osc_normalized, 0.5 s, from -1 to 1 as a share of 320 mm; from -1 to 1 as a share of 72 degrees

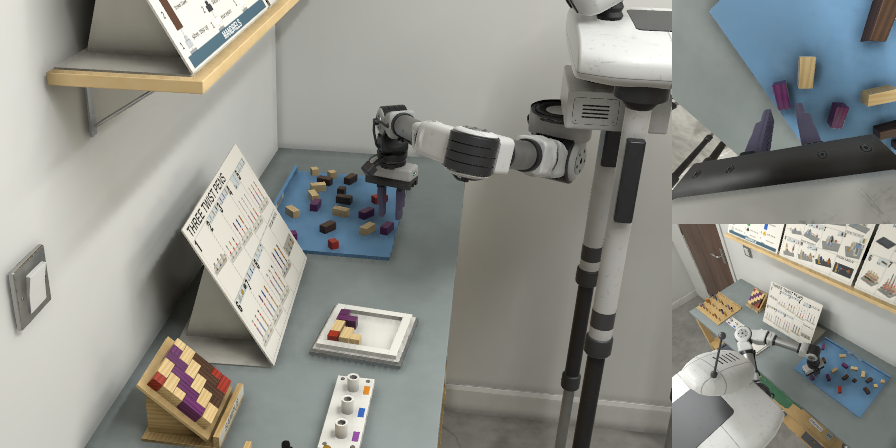R 597 -10 913, -1 1 -100, 95 -30 -1, 31. Base. Camera 394 1886 1780, 16 -89 -43, -98 -18 1

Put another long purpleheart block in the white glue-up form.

[0.002, 0.001, -0.059, 0.000, 0.000, -0.004, 0.44, 0.000, 0.000, 0.000]
